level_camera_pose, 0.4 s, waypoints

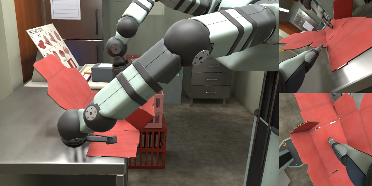R 1 328 907, 74 65 20, -62 76 -16, 24, tips 46 87 62, 22 121 82, 4 127 86, -15 122 82. L -155 403 674, -6 97 22, 24 23 -94, 25, tips 47 -87 62, 22 -120 81, 3 -129 86, -15 -121 82. Base. Camera 1244, 1 31 95, 100 -2 0
R500582477574565520438576484024t500500500i500500500m500500500r500500500 L461601418494597522524523406025t500500500i500500500m500500500r500500500 B500500500

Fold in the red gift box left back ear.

R501584477577560521442580484027t500500501m500505496r500499500 L474596421498598518509518402024m501501500r499500500
